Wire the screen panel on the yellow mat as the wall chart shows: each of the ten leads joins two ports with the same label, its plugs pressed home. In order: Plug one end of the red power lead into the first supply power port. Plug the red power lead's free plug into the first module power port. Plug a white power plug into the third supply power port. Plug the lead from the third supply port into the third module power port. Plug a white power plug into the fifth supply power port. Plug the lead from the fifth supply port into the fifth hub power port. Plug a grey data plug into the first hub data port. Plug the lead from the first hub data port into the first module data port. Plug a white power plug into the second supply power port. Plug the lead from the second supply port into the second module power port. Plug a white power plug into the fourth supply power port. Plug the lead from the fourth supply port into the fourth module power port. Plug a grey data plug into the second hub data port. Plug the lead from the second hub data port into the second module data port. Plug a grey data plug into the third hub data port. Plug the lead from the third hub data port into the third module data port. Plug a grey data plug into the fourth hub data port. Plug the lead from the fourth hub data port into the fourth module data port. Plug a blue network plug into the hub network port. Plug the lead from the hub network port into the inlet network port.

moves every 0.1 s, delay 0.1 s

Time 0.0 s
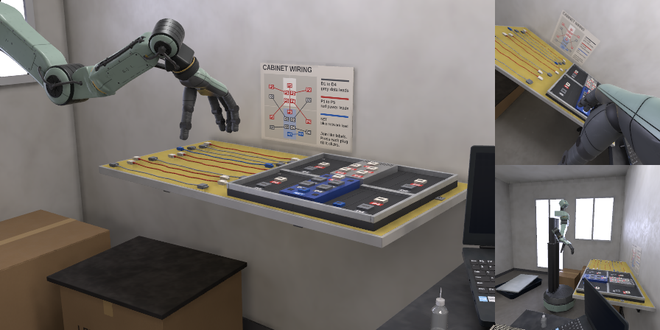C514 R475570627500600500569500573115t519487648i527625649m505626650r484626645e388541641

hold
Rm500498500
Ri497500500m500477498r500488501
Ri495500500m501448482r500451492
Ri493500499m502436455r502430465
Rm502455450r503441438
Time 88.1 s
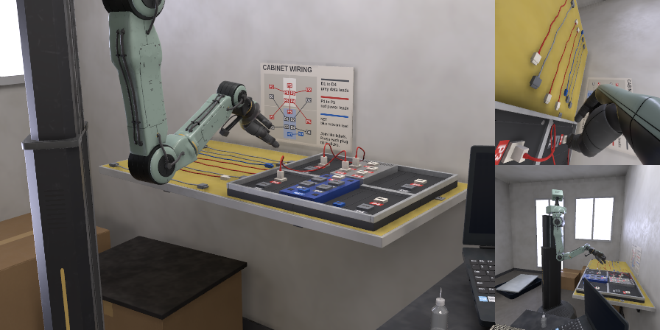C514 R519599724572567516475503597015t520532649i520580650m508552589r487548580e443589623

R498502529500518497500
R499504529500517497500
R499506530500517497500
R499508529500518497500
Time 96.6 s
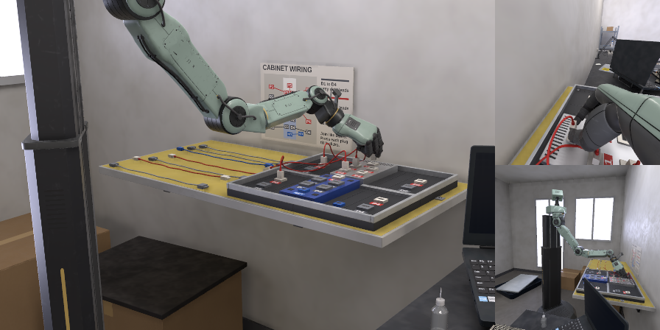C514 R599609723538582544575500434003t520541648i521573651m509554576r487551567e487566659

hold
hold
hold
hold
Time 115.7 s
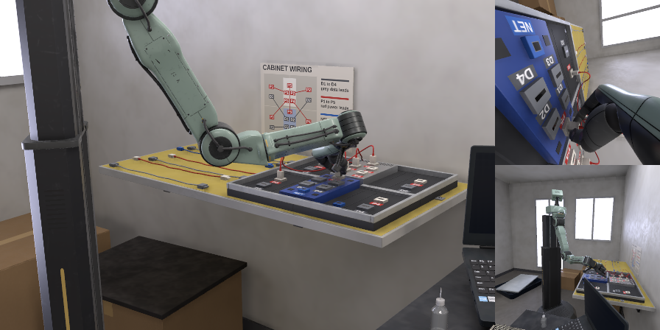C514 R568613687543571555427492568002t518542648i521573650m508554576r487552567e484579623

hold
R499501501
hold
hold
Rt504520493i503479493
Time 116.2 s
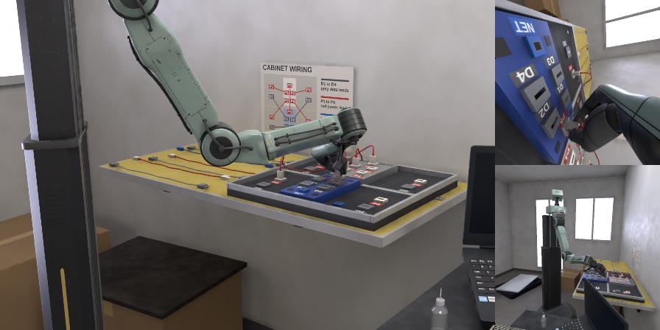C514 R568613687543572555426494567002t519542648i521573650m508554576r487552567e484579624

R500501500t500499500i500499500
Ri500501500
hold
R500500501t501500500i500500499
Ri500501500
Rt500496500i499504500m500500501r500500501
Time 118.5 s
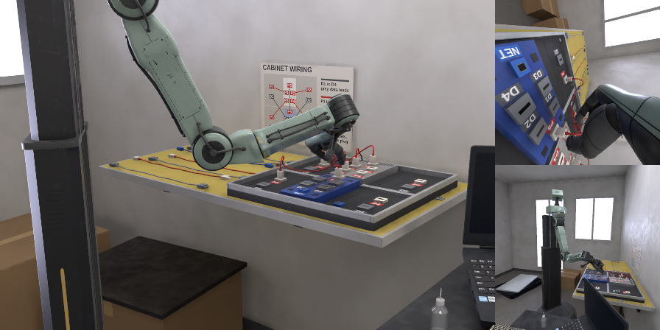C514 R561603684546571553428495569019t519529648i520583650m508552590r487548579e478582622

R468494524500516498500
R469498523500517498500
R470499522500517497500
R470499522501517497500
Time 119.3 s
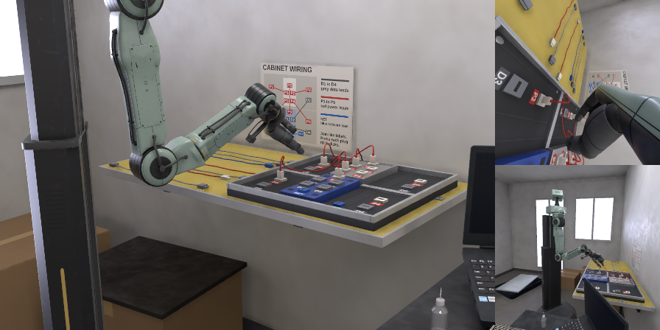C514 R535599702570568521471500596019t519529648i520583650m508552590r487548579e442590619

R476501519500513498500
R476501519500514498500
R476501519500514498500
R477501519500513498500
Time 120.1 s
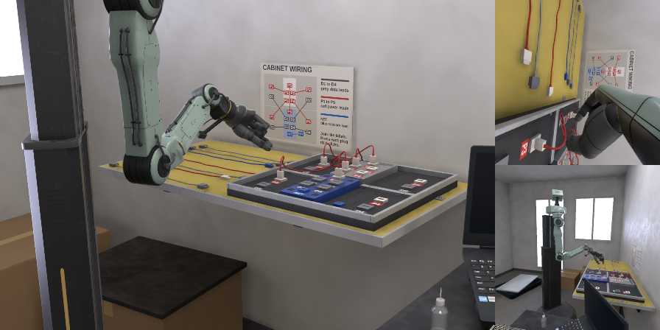C514 R515600717576564489513502599019t519529648i520583650m508552590r487548579e439590620

R474509522499517497500
R474512522499517498500
R475514522500518498500
R477517521500518498500
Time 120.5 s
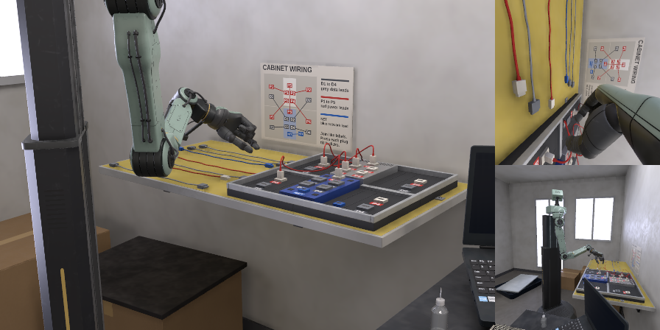C514 R502604727573560467541502591019t519529648i520583650m508552590r487548579e440588635

R480522517499516498500
R486527512499513499500
R493527506500509499500
R500522499
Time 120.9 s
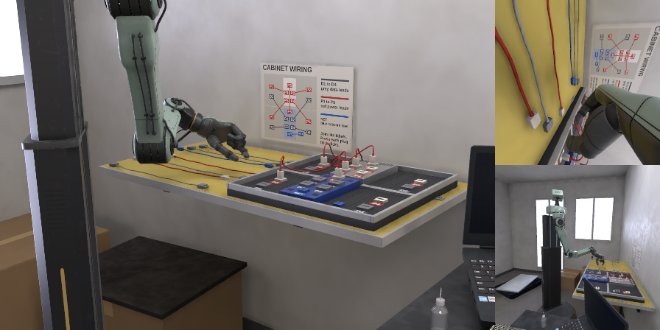C514 R494612733565557451560500580019t519529648i520583650m508552590r487548579e438584651

R503514496501501501500
R503507497
R501503499
hold
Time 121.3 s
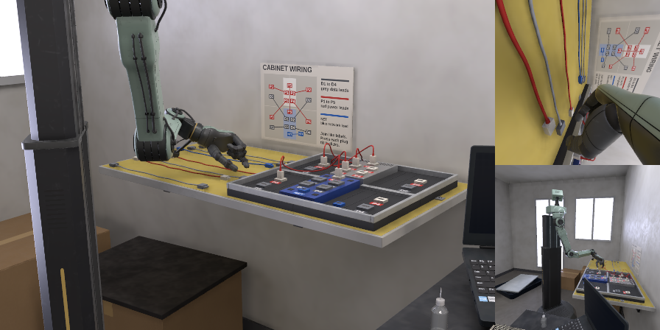C514 R493620733562557447565499576019t519529648i520583650m508552590r487548579e438583653

hold
hold
hold
hold
R503502498
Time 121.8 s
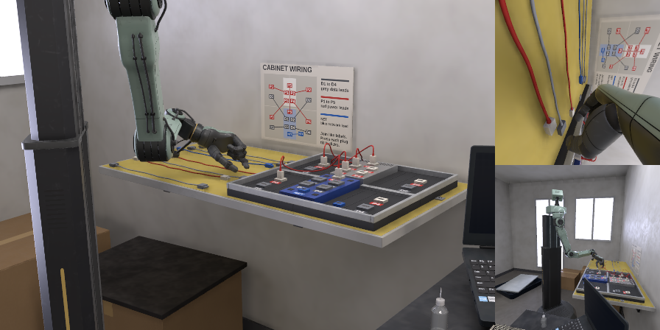C514 R493621733562558447565499576019t519529648i520583650m508552590r487548579e438583652

R506505495499501500500
R506510495
R504515497500501500500
R502514498
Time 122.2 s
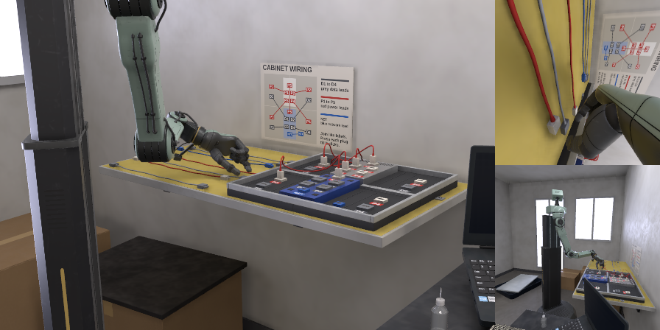C514 R495624731562557446566500575019t519529648i520583650m508552590r487548579e439583652

R501511500
R500507500
R500504500
hold
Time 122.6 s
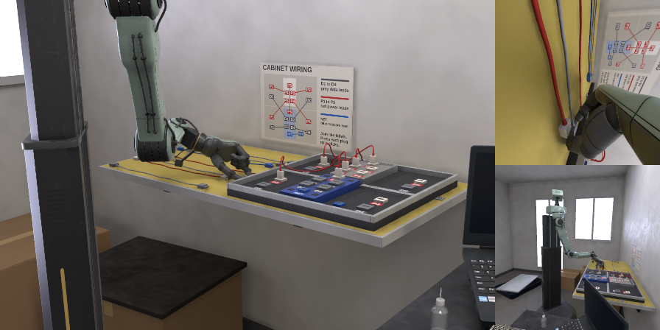C514 R496628731561557445566500575019t519529648i520583650m508552590r487548579e439583652

hold
Rt501503500i501496500
Rt501504500i501495500
Ri501495500
R500502499t501504500i501494500
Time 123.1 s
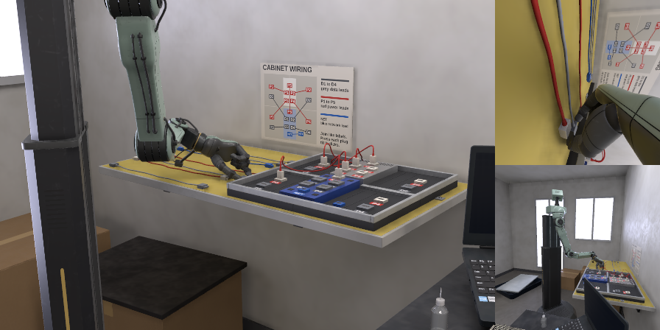C514 R496628731562557446566500575017t519531648i520582650m508552590r487548579e439583652

Rt500504500i501493499
Ri501492499
Rt500504500i501491499
Rt500503500
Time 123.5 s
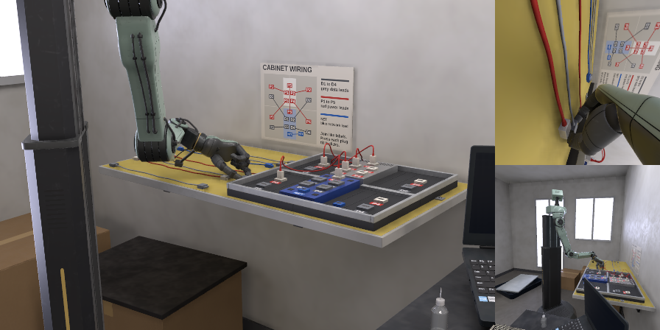C514 R496628731562557446566499575012t519535648i520580651m508552590r487548579e439583652

Rt500503500i501492499
Rt501500500i501495499
Rt501506498i502488497m500500498r500500499
Rt501513496i503482494m500499496r500500496
Rt502517495i504478493
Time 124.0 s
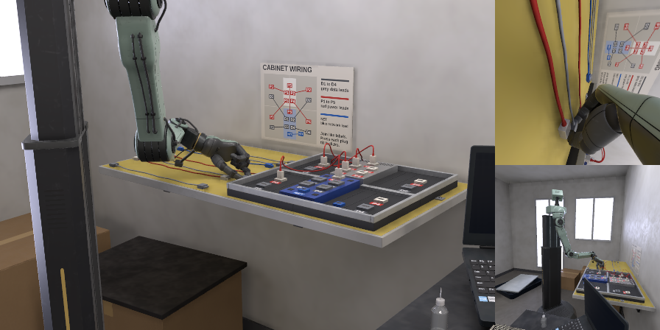C514 R496628731562557446566499575008t519537648i520578651m508552589r487548579e439583652

Rm500500496r500500496
R499499498m500500496r500500497
R499494498m500500496r500500497
R502485497i503481494m500500496r500501497
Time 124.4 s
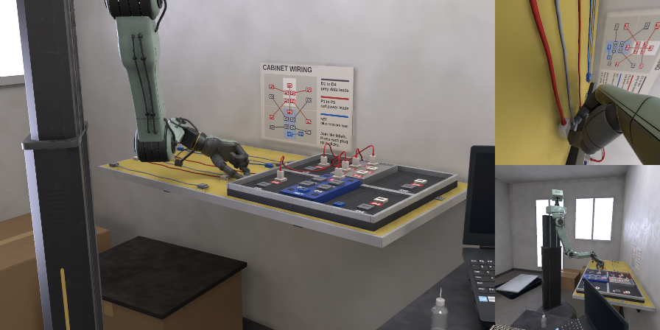C514 R496628731562557446566500575007t519538648i521576650m508552583r487548574e439583652

R507476494501501500500t501511497i501487496m500500496r500501497
R514474486504504500500t501509498i501488497m500500496r500501497
R523475477509507501500t501511497i501486496r500501497
R527478474513509501500t501513496i502485495m500501498
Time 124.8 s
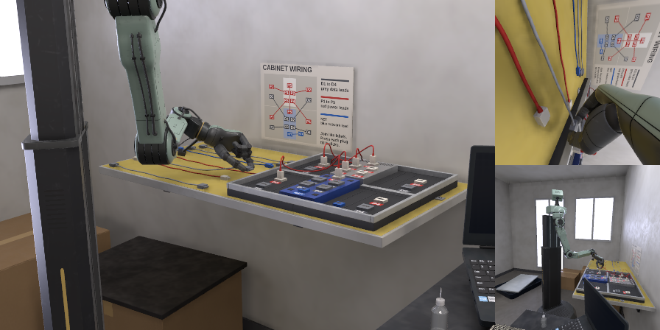C514 R500618726559560446569497572008t519537648i521576651m509552578r487550570e440584649

R527483474514510500500t502516496i503483495r500501498
R525486475514511500500t502517495i503482494m500502498r500502499
R524486476515511500500t502518495
R524487476515511500500
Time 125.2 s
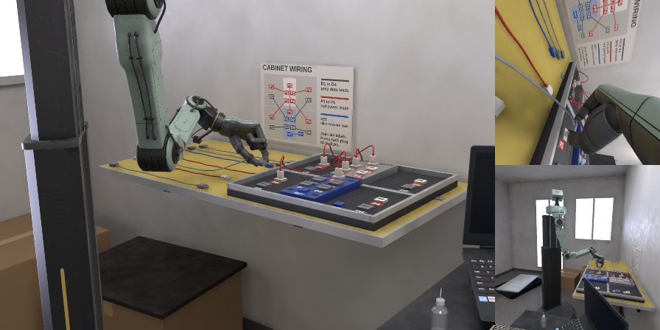C514 R510612716551571452578485560008t519537648i521575650m509553577r487551568e442587640

R525488475515511500500
R525488475514511500500t502515496i502485496
R525489475514511501500t502513496i502487496
R525489475515511501500t501511497
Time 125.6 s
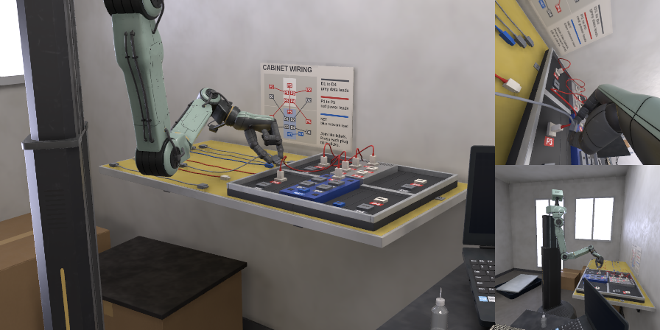C514 R522606705542583464588473539009t519537648i521575650m509554576r487552568e444588633

R525489475515511500500t501508498i502490497
R524489474515511500500
R524489474515511500500t501509498i501489497
R525489474514511500500t501508498i501490498
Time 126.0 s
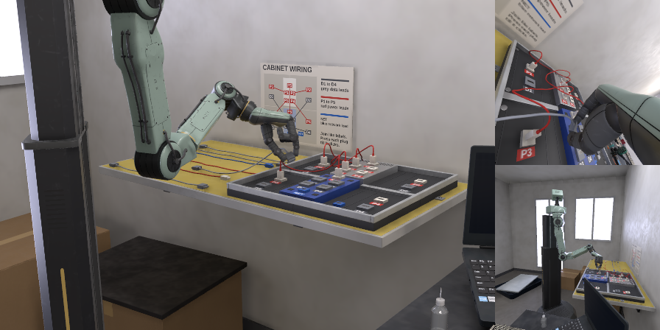C514 R532602695536590476593468519009t519536648i521575650m509554576r487552568e445589628

R525490474514511500500t501510498i501489497
R524490474515511500500
R524491474515510500500t501509498i502490497
R524491474515511500500t501510497
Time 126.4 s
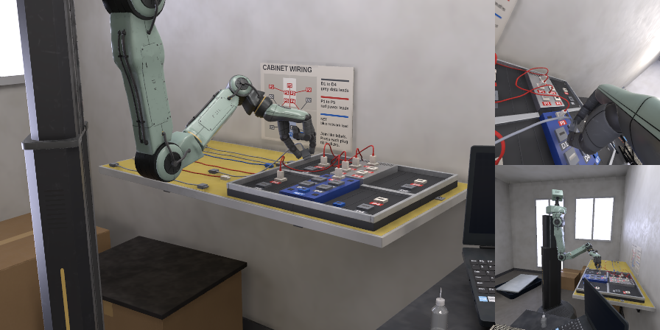C514 R544597683532595495595468493010t519536649i521575650m509554576r487552568e446589626

R524490474515511500500
R524490475514511500500t501509498i501491498
R524491474514511501500
R524493475515511501500
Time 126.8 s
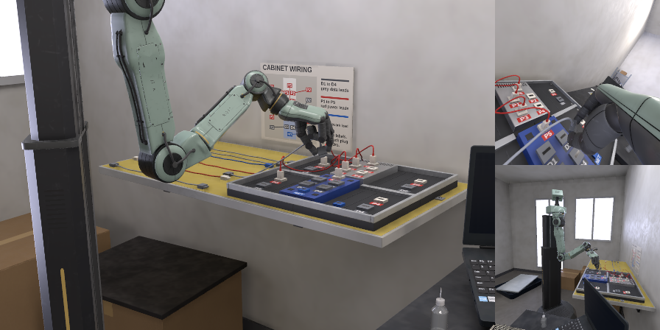C514 R555593673531595511592474471010t519536648i521575651m509554576r487552568e448589624

R524494476515511500500t501510498i501490497
R513500487515511500500t501509498
R494509505515511500500t501511498i501489497
R481515519514511501500t501509498i501491498
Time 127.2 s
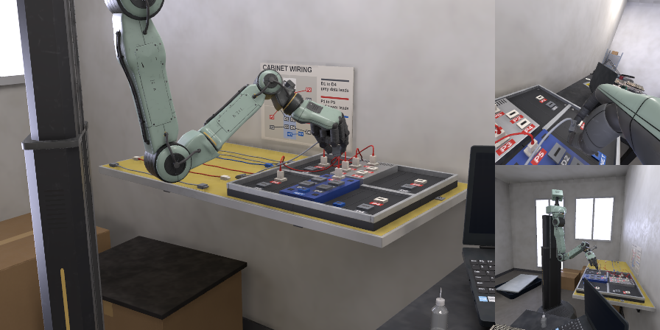C514 R562592666533590529586485451010t519536649i521575650m509554576r487552568e451589624

R476517525514511501500t501510497i501490497
R479522524513510500500i502489497
R484527521510507500500t501511497i502487496
R491527516506504501500t501514497i502486496
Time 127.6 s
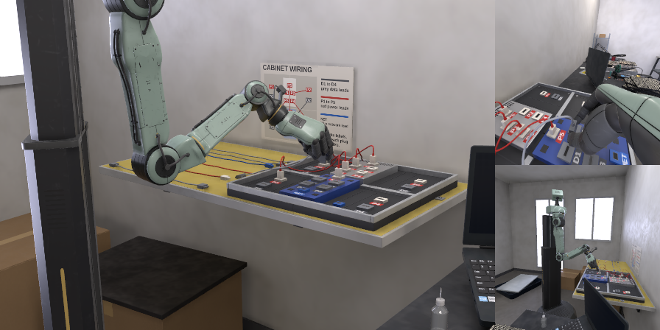C514 R554599676537584540578496437009t519536648i521575651m509554576r487552568e444589621

R497522509t501512497i502488496
R501515504t501510498i501490497
R501508501t501509498i501491498
R500503500
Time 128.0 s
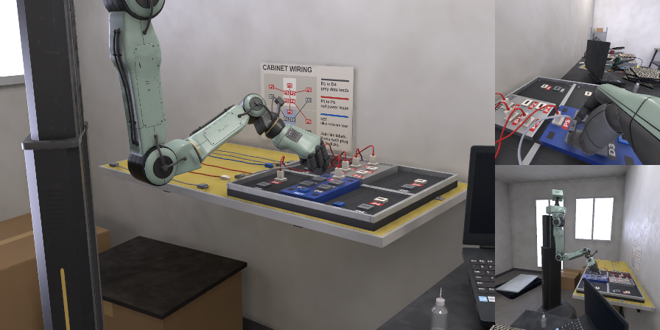C514 R552609681538582543575499434009t519536649i521575650m509554576r487552568e442590620

hold
hold
hold
hold
hold
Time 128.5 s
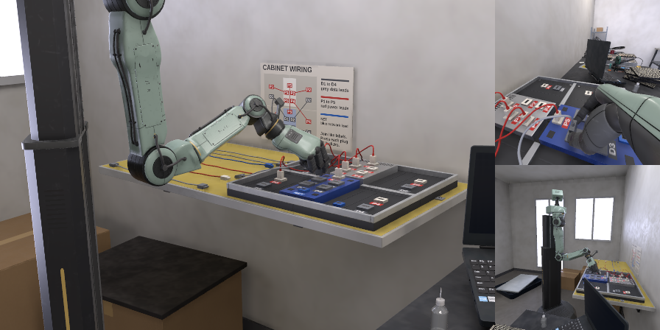C514 R552610681538582543575500434010t519536649i521575651m509554576r487552568e442590620

R500501500502501501500
R500502499503502502500
R500503499503503502500
R500504500503503502500
R500503500502502501500
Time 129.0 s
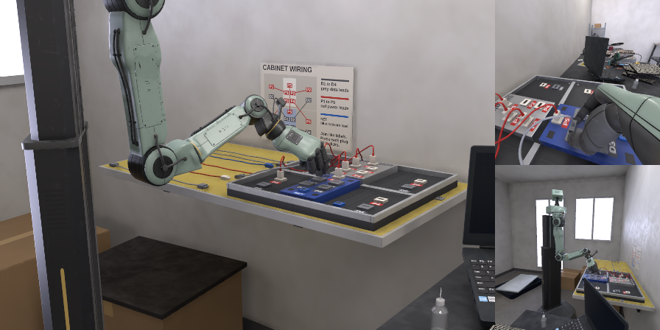C514 R552610680537581545573504432010t519536649i521575651m509554576r487552568e442590620

R500502500
R500502500
R500503500
R500503500
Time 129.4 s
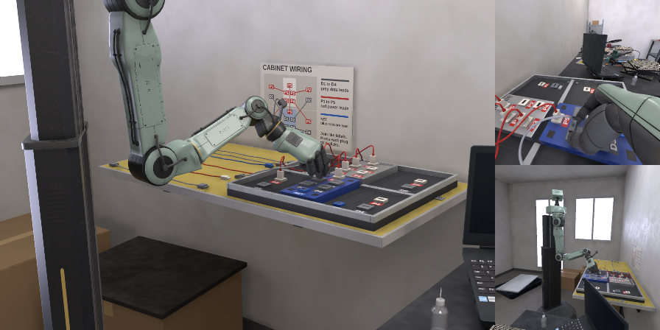C514 R552612681537581545572505431010t519536649i521575651m509554576r487552568e442590620

R500503500
hold
Rt501510497i502488496
R500502501t501512497i502486496
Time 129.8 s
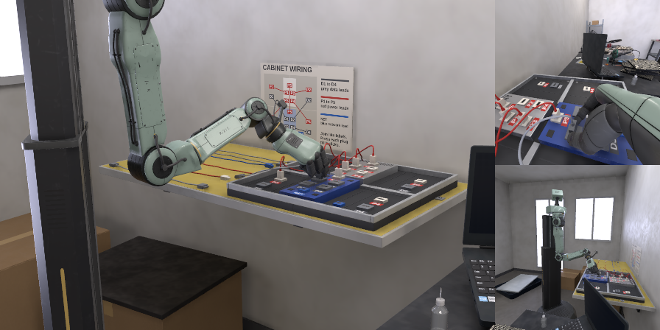C514 R552612680538581545572505431009t519536649i521575651m509554576r487552568e442590620

Rt501514496i502485495
Rt502516496i503484495
Rt502518495i503482494
Rt502519495
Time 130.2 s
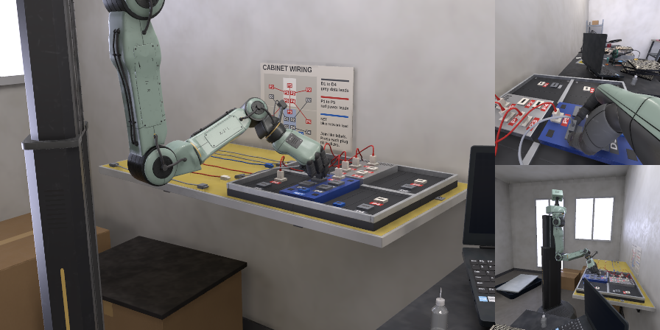C514 R552612680538581545572505431009t519536649i521574650m509554576r487552568e442590620

hold
Rt502523493i504477492
R500501500501500497500t504535486i506466484m500500501r500499501
R499500499502500495500t505540483i507461481r500499500
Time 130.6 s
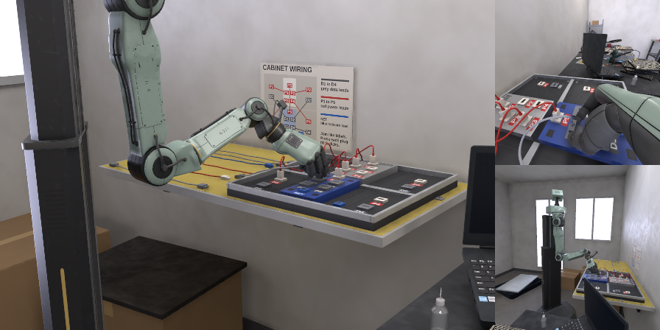C514 R552612680538581545572505431009t519536649i521574650m509554576r487552568e442590620

R500500499502500496500i507460480
Rt506538484i506463482m500500499r500501499
R501501500t505531489i505469487m500501498r500501498
R501503500t504524492i504476491
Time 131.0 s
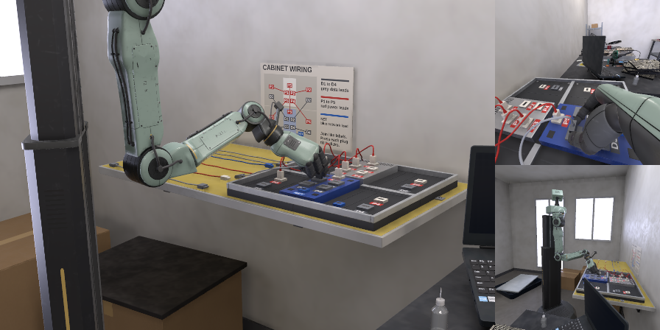C514 R552612680542578547572503431008t518537648i521574650m509554576r487551568e440590618

R501505501t504522493i504479492
R501507501t504526491i504475490
R501509501t504530489i505471488m500499501r500500501
R501511501t504534487i506467486
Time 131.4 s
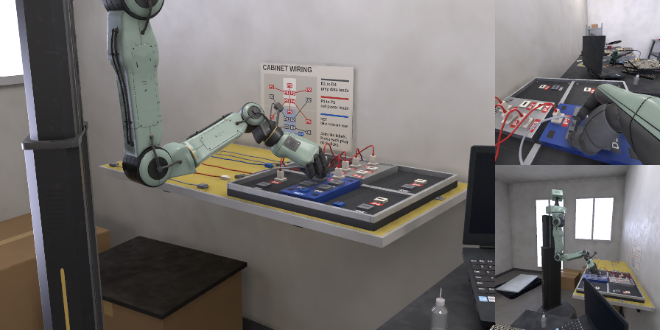C514 R552613680542577547572503431009t519536648i521574650m509555575r487552566e440590618

Rt505538485i506464484
Rt505541482i503461480
hold
hold
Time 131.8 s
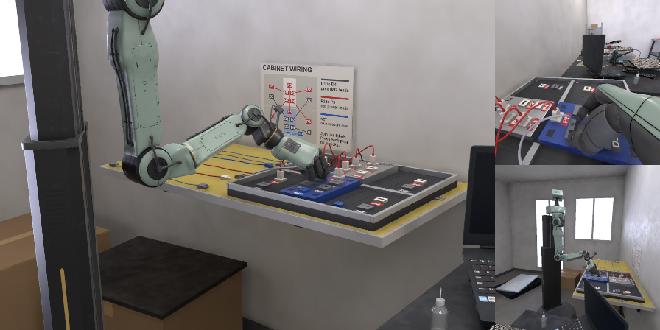C514 R552614680542577547572503431008t519537648i522573650m509554575r487552567e439590618

R501504501
R501502500
R500501500
R500500500
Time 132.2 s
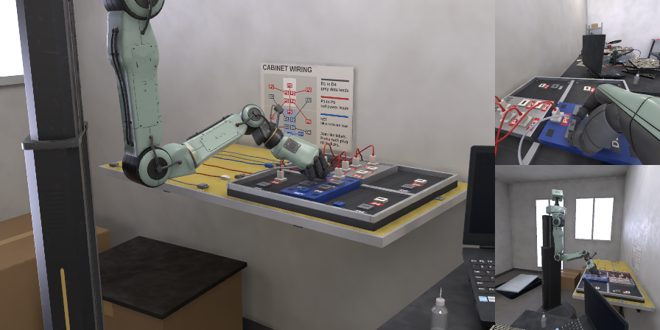C514 R552614680542578547572503431008t519537648i522573650m509554575r487552567e439590617

hold
Rt506538484i506463482
R500500500t505531488i505470487m500501499r500500499
Rt504524492i503477491m500501498r499501498
R500500500t504520494i503481494r500500499
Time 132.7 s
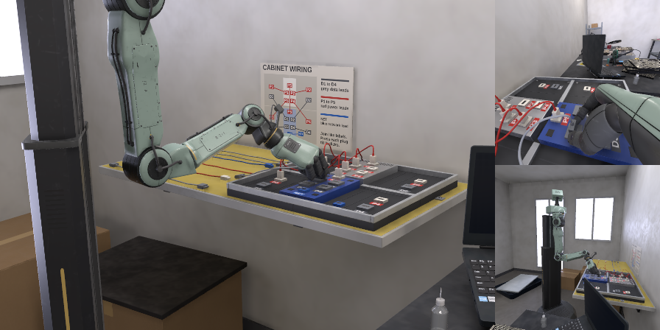C514 R552614680542578547572503431008t519537648i521573650m509554575r487552567e439590618

Rm499500500
Rt503515496i503485496m500500501r500500501
Rt501505499i501495499r499500500
Rt499500500i500500499m501500500
R500499500t500499500r500500499
Ri499500500
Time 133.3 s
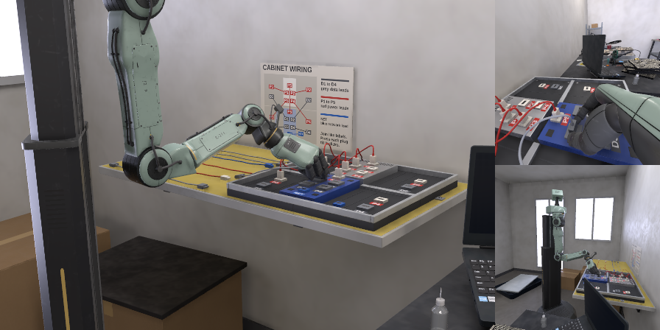C514 R552614680542578547572503431011t519535649i521575651m509555575r486552566e439590618

R500500500i500501500
Rt501498500i500502500r500500501
Rt500494499i499506499m499499505r500498505
Rt500494500i499506500m499497508r500498506
Rt500498500m499498509r500499506
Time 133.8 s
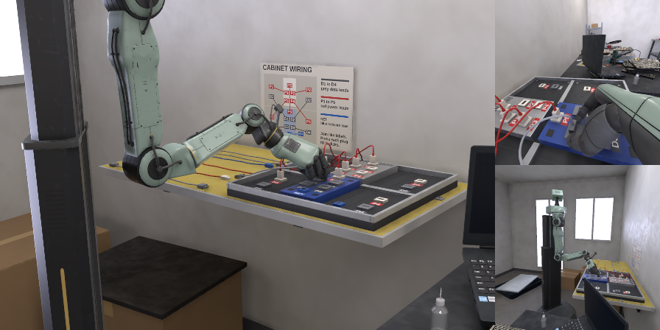C514 R552614680542578547572503431015t519532649i520578650m509554575r486552567e439590618

Ri500501500m500497506r500499507
Rm500501506r500499507
R500499500
Rm500502504r500499503
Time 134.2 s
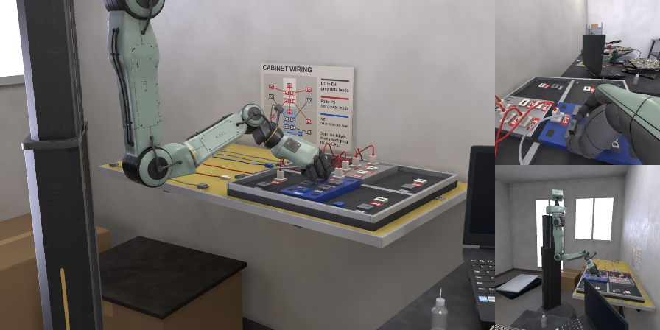C514 R552614680542578547572503431018t519529649i520583650m508551584r486550575e439590618

R500499499
hold
hold
hold
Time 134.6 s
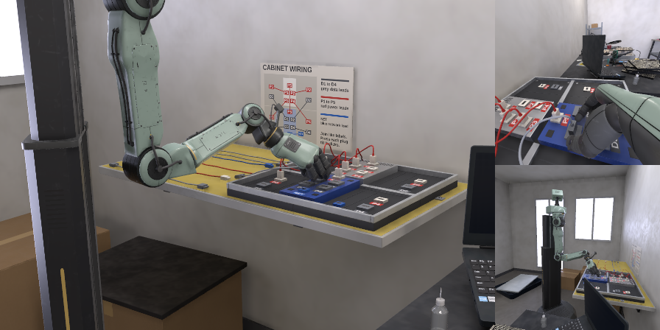C514 R552614680542578547572503431019t519530649i520582650m508553589r486548579e439590617

R497494497t501499500i500501500
R494488494
R492480492t500499500
R491474492500498500500
